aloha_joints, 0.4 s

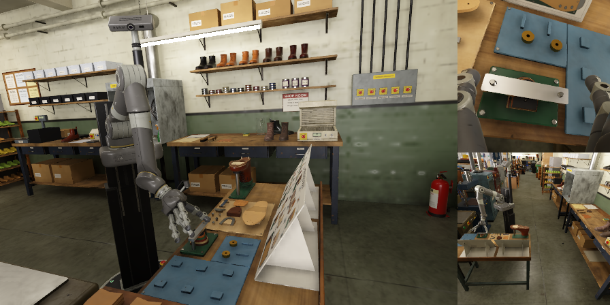R joints -6 53 1 128 133 59 -120, 594 171 890, 60 47 -64, 72 -67 18, 151, tips 0 -89 177, 30 125 157, 0 86 179, -30 125 156. Torso joints 875. Base. Camera 1471 -145 1367, -86 46 -21, 49 87 -7
[-0.097, 0.926, 0.010, 2.227, 2.314, 1.030, -2.100, 0.99, 0.000, -0.089, 0.177, 0.030, 0.125, 0.157, 0.000, 0.086, 0.179, -0.030, 0.125, 0.156, 0.875, 0.000, 0.000, 0.000]

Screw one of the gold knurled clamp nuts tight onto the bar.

[-0.022, 0.831, 0.040, 2.154, 1.991, 0.806, -1.938, 0.78, 0.000, -0.074, 0.176, 0.030, 0.125, 0.157, 0.000, 0.066, 0.178, -0.030, 0.125, 0.156, 0.873, 0.000, 0.000, 0.000]
